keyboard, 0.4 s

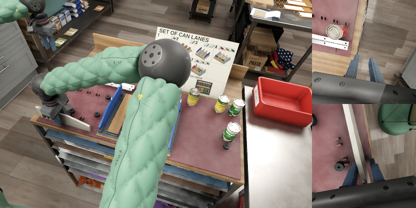R -366 718 513, 0 100 0, -27 0 -96, 30. L -474 561 828, 0 100 0, -96 0 27, 26. Camera 756, 5 75 66, 100 -7 0

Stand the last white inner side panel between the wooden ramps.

R> x30
